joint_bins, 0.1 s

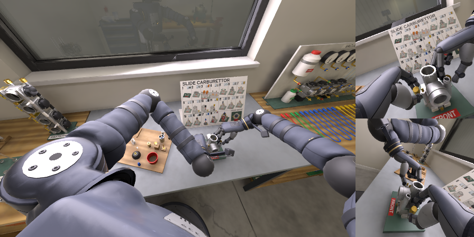R joints 79 8 -108 45 -28 75 93, 516 27 84, -34 12 -93, -34 91 24, 15, tips 15 29 124, 24 56 126, 7 62 125, -10 40 66, -21 39 59. L joints 74 23 -115 123 20 -113 156, 449 99 83, 41 -7 -91, -67 -70 -24, 15, tips 15 -32 124, 23 -63 125, 7 -61 126, -10 -40 66, -21 -39 59. Torso joints 722. Base. Head 32 48. Camera 118 42 632, 56 36 -74, 54 -84 0

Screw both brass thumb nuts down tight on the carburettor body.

130 144 127 155 128 98 145 10 129 137 126 127 125 127 127 125 126 128 128 127 128 128 127 136 137 116 135 112 149 117 0 130 120 126 127 132 127 127 131 126 128 128 128 128 128 128 128 128 128 128 128 128
